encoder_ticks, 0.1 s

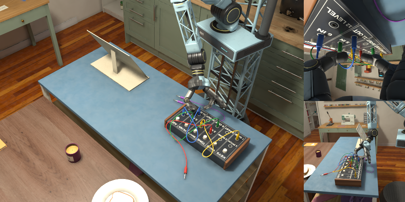R joints 4 43 33 142 -17 -35 -118, 494 351 110, 34 64 -69, -87 49 2, 30, tips 0 -27 158, 30 123 159, 0 26 160, -30 123 159. Torso joints 590. Base. Camera 1332 1197 1325, -38 -60 -70, -84 54 0
2092,2539,2427,3668,1853,1644,700,30,0,-27,158,30,123,159,0,26,160,-30,123,159,590,0,0,2048

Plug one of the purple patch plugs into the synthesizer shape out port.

2110,2508,2450,3674,1852,1668,714,29,0,-27,158,30,125,157,0,25,160,-30,125,157,591,0,0,2048
